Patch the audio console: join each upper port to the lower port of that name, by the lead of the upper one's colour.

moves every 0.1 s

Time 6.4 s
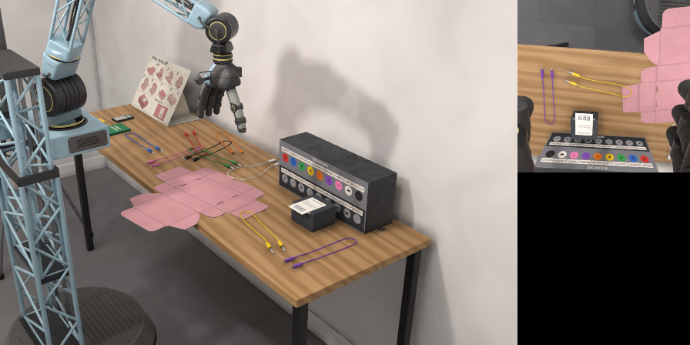C525 R476669706500600500439500579152t500408676i530590678m500590678r470590678e375551736

hold
R500500501
hold
B500500499
B500500497
R501500501 B500500496
R501500502 B500500496
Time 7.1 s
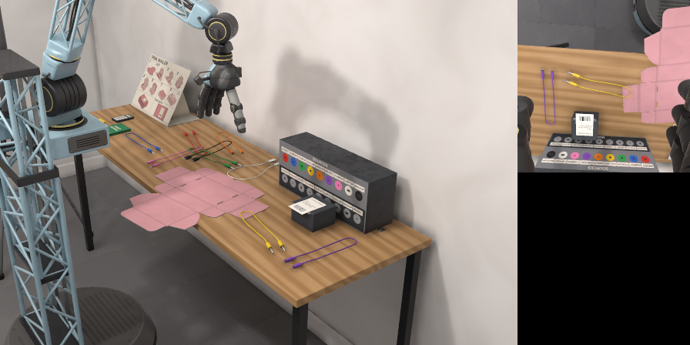C525 R476669706500600500440500580152t500408676i530590678m500590678r470590678e375551735

R501500503500499500500 B500500496
R501499504 B500500495
R501499505500499500500 B500500494
R501500505500499500500 B500500493
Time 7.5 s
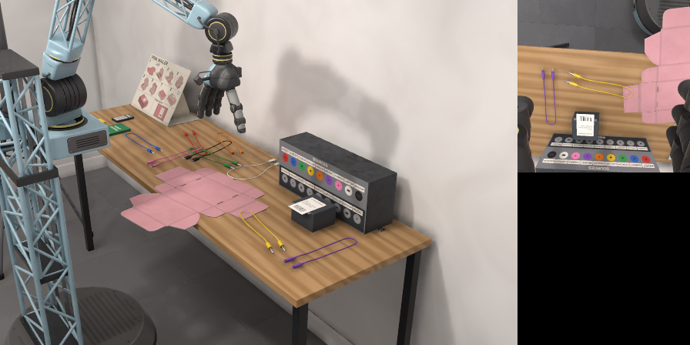C525 R476669705500600500440500580152t500408676i530590678m500590678r470590678e375551735

R501500506500499500500 B500500492
R502500506500499500500 B500500492
R502500508500498500500 B500500491
R503500509 B500500491
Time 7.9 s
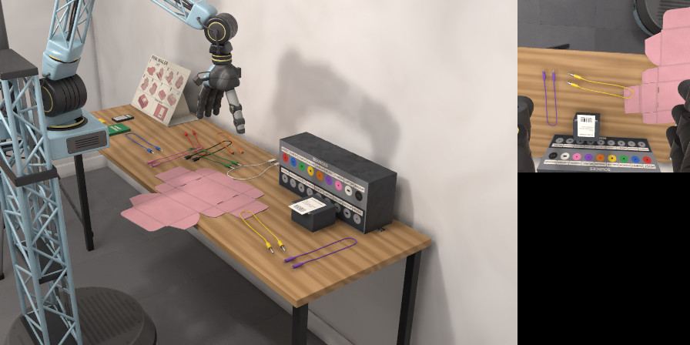C525 R475669704500600500440500580152t500408676i530590678m500590678r470590678e374551734

R503500509500498500500 B500500490
R503500510 B500500489
R503500511500498500500 B500500488
R503500511500498500500 B500500488
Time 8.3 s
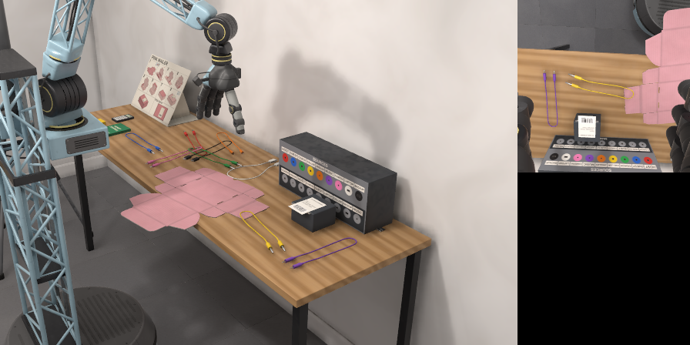C525 R475669703500600499441500580152t500408676i530590678m500590678r470590678e374551734

R503500512500498500500 B500500488
R504500513500498500500 B500500487
R504499514500497500500 B500500486
R504499514500497500500 B500500485
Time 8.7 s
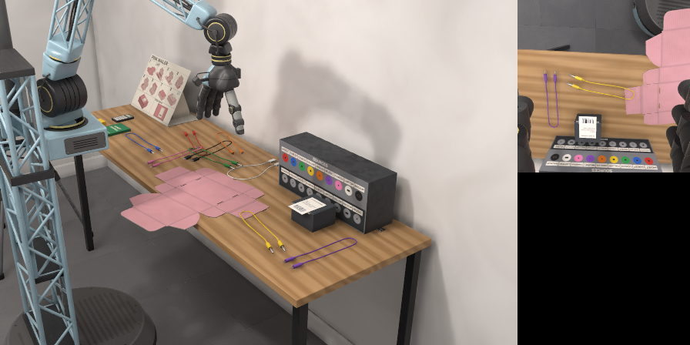C525 R475669703500600499441501581152t500408676i530590678m500590678r470590678e374551733

R504500514500497500500 B500500484
R505500515 B500500484
R505500516501497500500 B500500484
R505500517501497500500 B500500483
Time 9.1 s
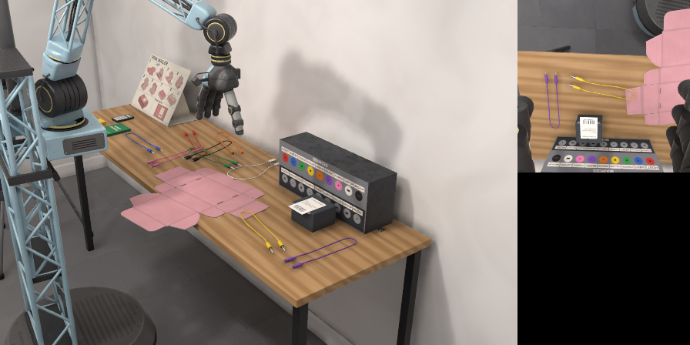C525 R475669702500600499441500581152t500408676i530590678m500590678r470590678e374551732

R505500517500497500500 B500500482
R506500518500497500500 B500500481
R506500519500496500500 B500500481
R506500519500496500500 B500500481
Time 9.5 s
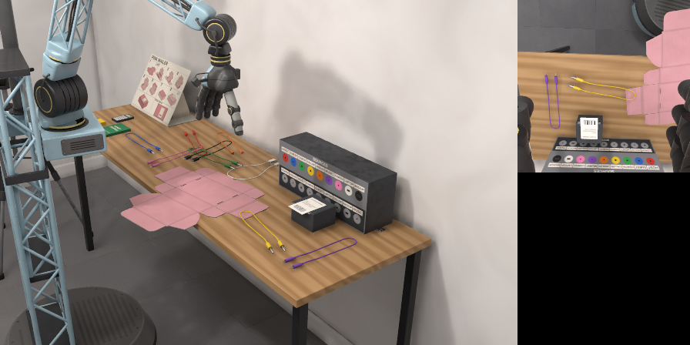C525 R475669701500600500442500581152t500408676i530590678m500590678r470590678e374551731

R506500520500496500500 B500500481
R506499521500496500500 B500500480
R506499521500496500500 B500500479
R506500520500496500500 B500500478
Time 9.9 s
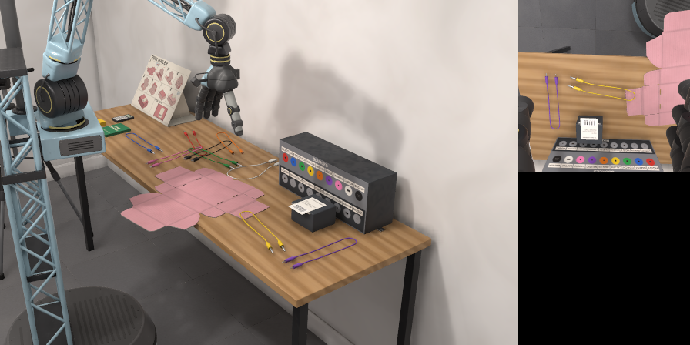C525 R474669701500600499442500581152t500408676i530590678m500590678r470590678e373551730

R507500521500496500500 B500500478
R508500522500496499500 B500500478
R508500524500496499500 B500500478
R507500523501496500500 B500500477
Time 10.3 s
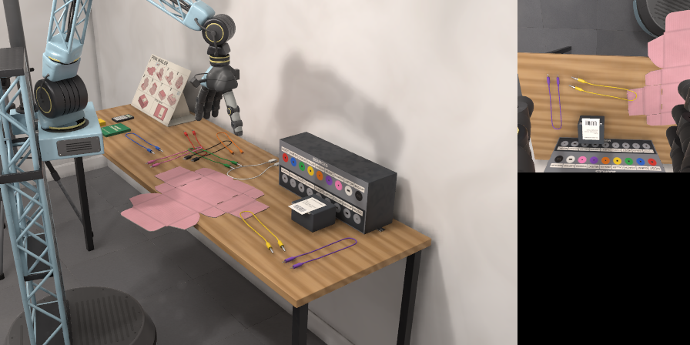C525 R474669700500600499442501582152t500408676i530590678m500590678r470590678e373550729

R507500524501496500500 B500500476
R507500524500496500500 B500500476
R507500525500495500500 B500500476
R508500525500495500500 B500500476
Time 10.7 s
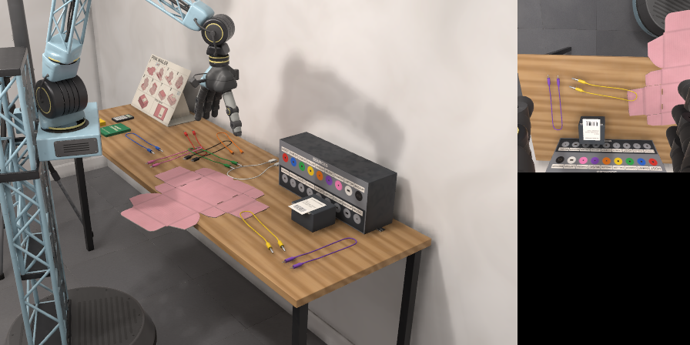C525 R474669699500600499443501582152t500408676i530590678m500590678r470590678e372550727

R509500525500495500500 B500500475
R508500525500495500500 B500500475
R508500527501495500500 B500500475
R508500526501496500500 B500500475
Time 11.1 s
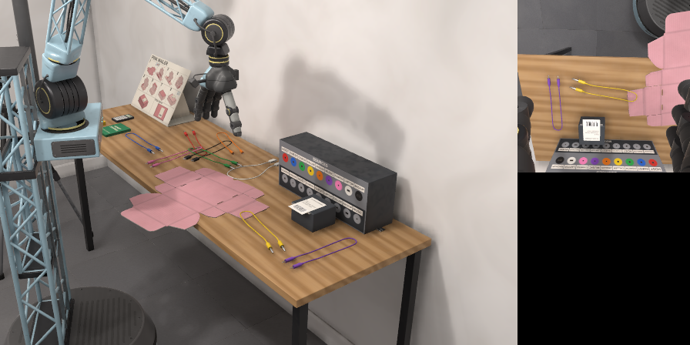C525 R474669699500600499443501582152t500408676i530590678m500590678r470590678e372550726

R509500526500495500500 B500500474
R509500527500495500500 B500500474
R508500527500495500500 B500500474
R509500527500495500500 B500500473
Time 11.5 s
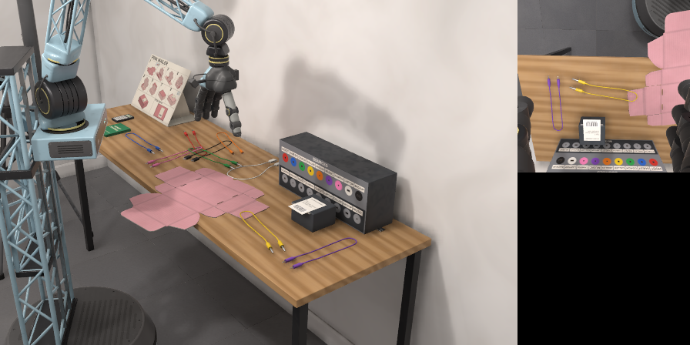C525 R474669699500600499443500582152t500408676i530590678m500590678r470590678e372550724

R509500527500495500500 B500500473
R509499528500495500500 B500500473
R509500528500495500500 B500500474
R509500528501495500500 B500500473
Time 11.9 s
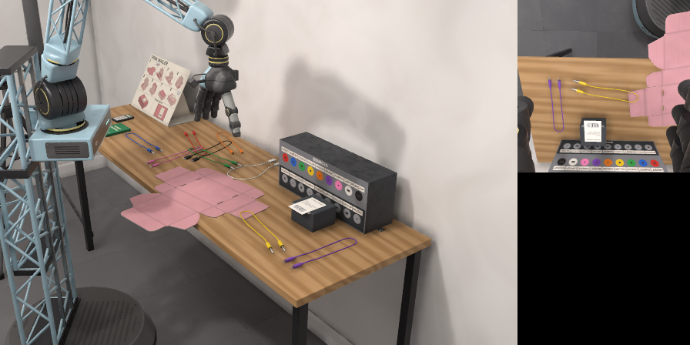C525 R473669698500600499444501583152t500408676i530590678m500590678r470590678e371550723

R509500528501495500500 B500500473
R509500528500495500500 B500500473
R510499529500494500500 B500500473
R510500529500494500500 B500500473
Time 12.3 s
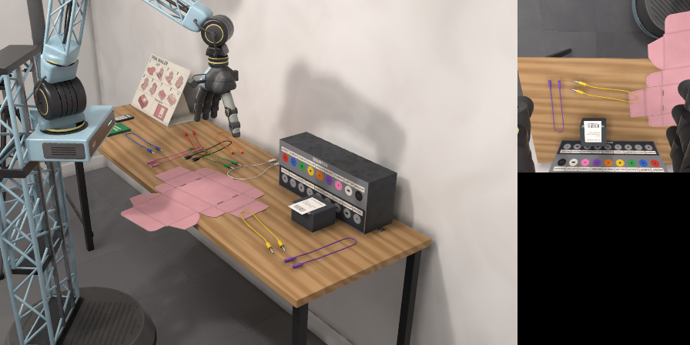C525 R473669698500600499444500583152t500408676i530590678m500590678r470590678e371550721

R510500527500495500500 B500500473
R509500527500495500500 B500500473
R509499529501495500500 B500500473
R509500529501495499500 B500500473
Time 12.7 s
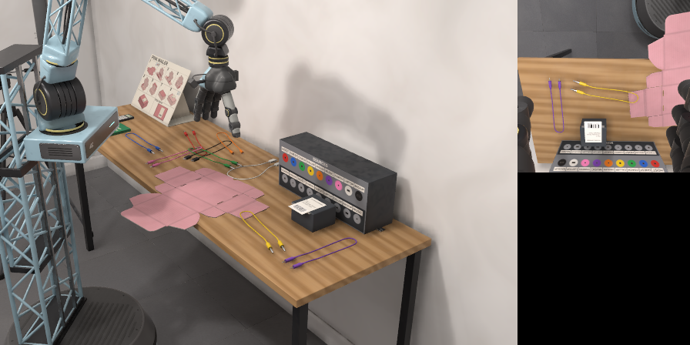C525 R473669697500600499444500583152t500408676i530590678m500590678r470590678e371550719

R510500528500495499500 B500500473
R509500528500494500500 B500500473
R509500529500494500500e505501501 B500500473
R509500528500495500500 B500500473
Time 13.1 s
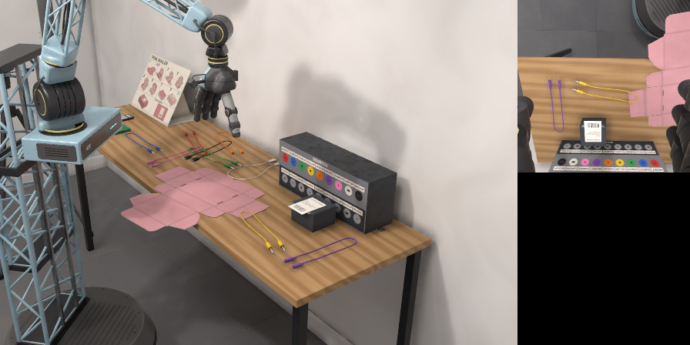C525 R473669697500600499444500583152t500408676i530590678m500590678r470590678e370550717

R509500527500495500500 B500500473
R509500528501495500500 B500500474
R510500529501495500500 B500500474
R510500528500495500500 B500500474
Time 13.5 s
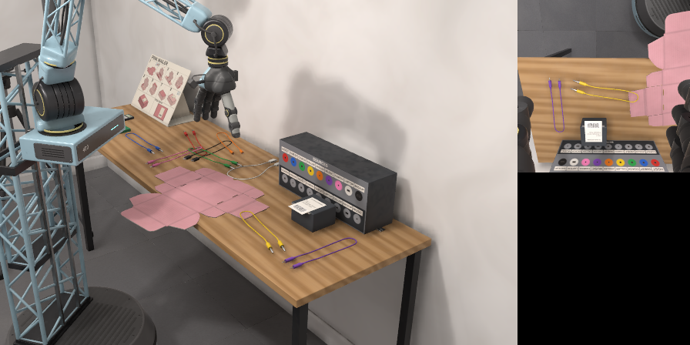C525 R473669697500600500444500583152t500408676i530590678m500590678r470590678e369551714

R509500527500494500500 B500500474
R509500527500495500500 B500500475
R509500527500495500500 B500500475
R509500527500495500500 B500500476
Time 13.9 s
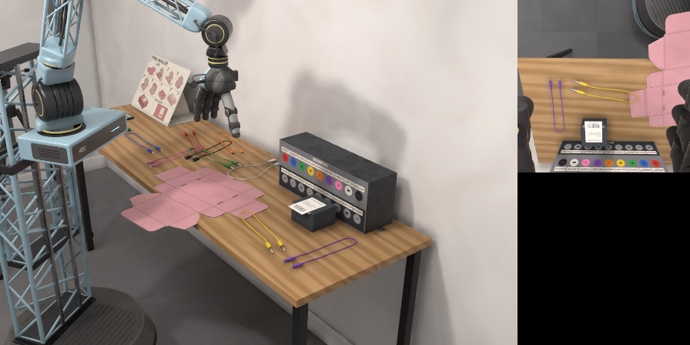C525 R473669697500600499444501583152t500408676i530590678m500590678r470590678e369551713

R509500526501495500500 B500500476
R508500526501495500500 B500500476
R508500525500495500500 B500500476
R508500525500495500500 B500500476
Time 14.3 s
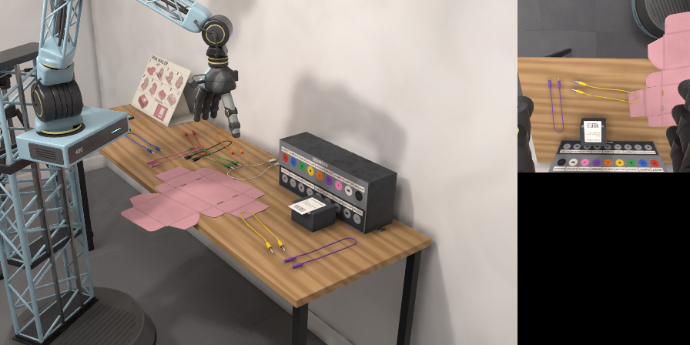C525 R473669697500600499444500583152t500408676i530590678m500590678r470590678e369551711

R509500525500496500500 B500500477
R509500524500496500500 B500500478
R508499524500495500500 B500500478
R508499524500495500500 B500500478
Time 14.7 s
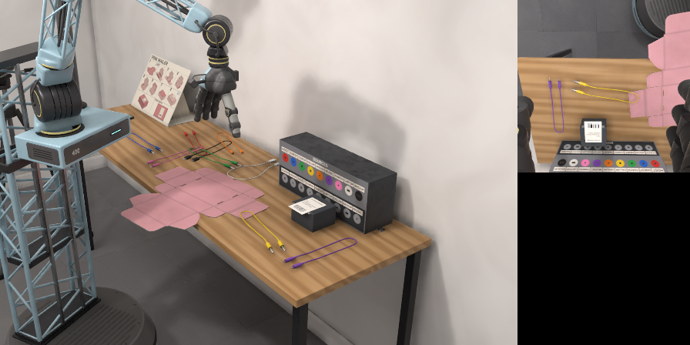C525 R473669697500600499444501583152t500408676i530590678m500590678r470590678e369551709

R507500523501496499500 B500500478
R508500523501496499500 B500500479
R507500522500496500500 B500500480
R507500522500496500500 B500500481
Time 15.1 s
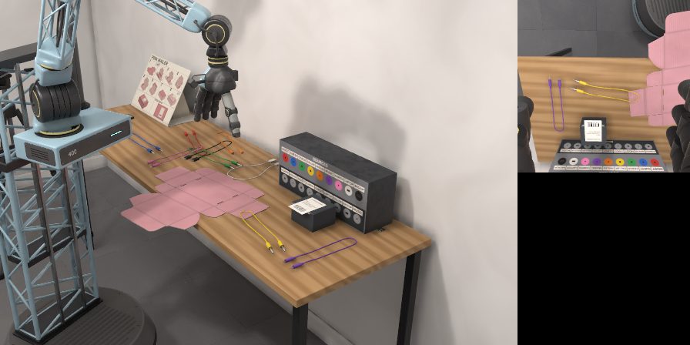C525 R473669697500600499444501583152t500408676i530590678m500590678r470590678e368552708

R508500522500496500500 B500500481
R507499521500496500500 B500500481
R507500520500496500500 B500500482
R506500519500496500500 B500500482
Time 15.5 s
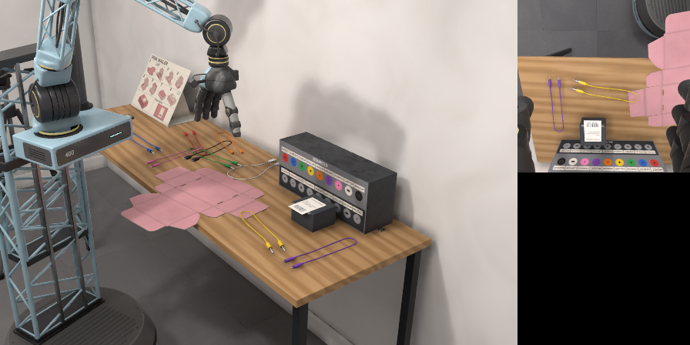C525 R473669698500600499444501583152t500408676i530590678m500590678r470590678e368552707

R506500519501496500500 B500500483
R506500519501497500500 B500500483
R506500518500497500500 B500500484
R506500517500497500500 B500500485
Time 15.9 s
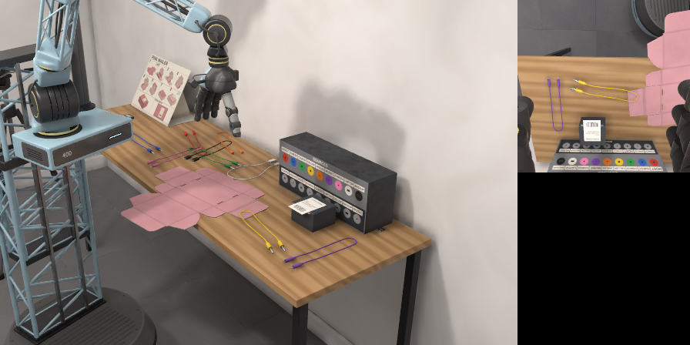C525 R474669698500600500444500583152t500408676i530590678m500590678r470590678e368552705

R506500517500496500500 B500500486
R505500516500497500500 B500500486
R505500515500497500500 B500500486
R505499515500497500500 B500500487
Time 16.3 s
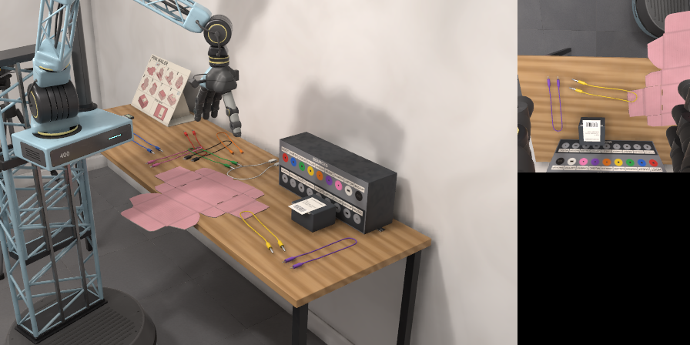C525 R474669699500600499443500582152t500408676i530590678m500590678r470590678e368553704

R505499515500497500500 B500500488
R505500514 B500500489
R504500513500498500500 B500500489
R504500512500498500500 B500500490
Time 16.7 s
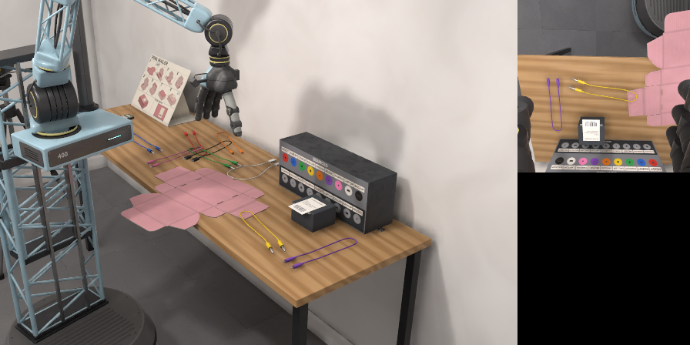C525 R474669700500600499443500582152t500408676i530590678m500590678r470590678e368553704

R503500511500497500500 B500500490
R503500511 B500500491
R503500510501498500500 B500500492
R503500509 B500500493
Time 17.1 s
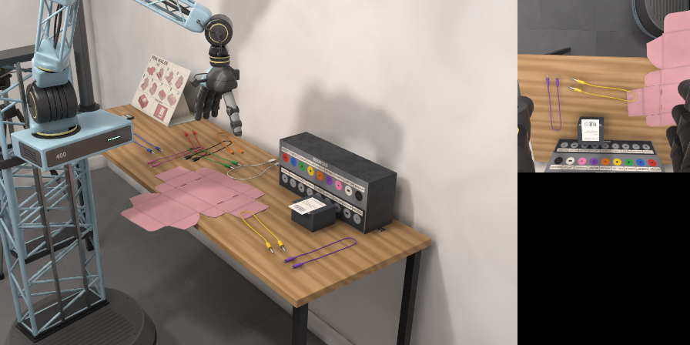C525 R474669700500600499442500582152t500408676i530590678m500590678r470590678e368553703

R503500508500498499500 B500500494
R503499508 B500500494
R502499508500498500500 B500500495
R502500506 B500500496
